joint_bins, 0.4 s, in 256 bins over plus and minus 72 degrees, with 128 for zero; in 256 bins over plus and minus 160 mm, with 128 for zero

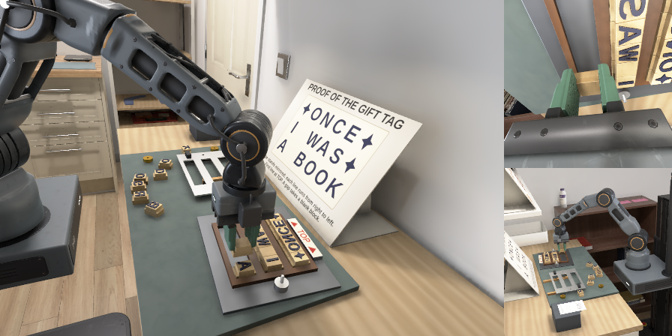R joints 33 31 92 0 57 -118, 474 -268 72, 0 0 -100, 100 -8 0, 27. Torso joints 458. Base. Camera 303 -653 421, 38 81 -45, 92 -39 8

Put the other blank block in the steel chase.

128 131 129 128 124 128 49 128 128 128 128
